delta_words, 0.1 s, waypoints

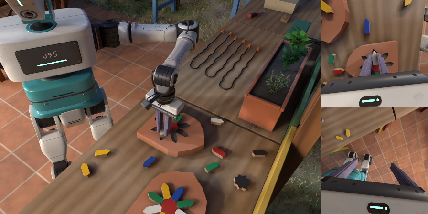R -532 465 495, 0 100 0, -92 0 -39, 128. L 22 728 619, 0 100 0, -82 0 57, 21. Base. Camera 1620, 1 70 72, 100 -1 0

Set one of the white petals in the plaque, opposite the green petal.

R right 1 near 1 L left 1 down 15 near 3 tipaway 0 close 10 B500500500
